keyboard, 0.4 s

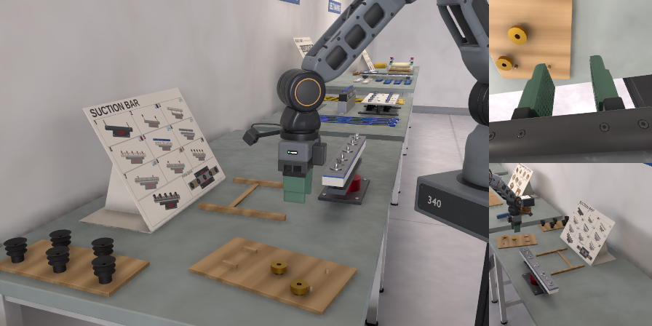R 99 282 824, 1 100 1, 34 -1 94, 42. Base. Camera 416, 0 27 96, 100 0 0

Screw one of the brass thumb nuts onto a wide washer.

> a31 f55 s61 q1
